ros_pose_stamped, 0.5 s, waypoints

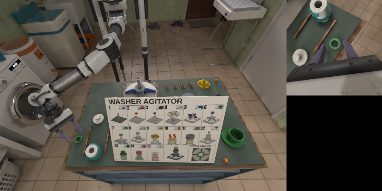R 910 -185 45, 43 44 -79, 71 -70 0, 54. Base. Camera 1147 185 627, -62 -5 -78, 0 100 -7
pose: {position: {x: 0.9104, y: -0.1853, z: 0.0452}, orientation: {x: -0.873, y: -0.364, z: -0.300, w: 0.125}}
gripper: {position: 0.0536}
base: {forward: 0.0000, left: 0.0000, turn_left: 0.000}

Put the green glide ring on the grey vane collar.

pose: {position: {x: 0.9210, y: -0.1751, z: 0.0262}, orientation: {x: -0.876, y: -0.359, z: -0.299, w: 0.123}}
base: {forward: 0.0000, left: 0.0002, turn_left: 0.000}
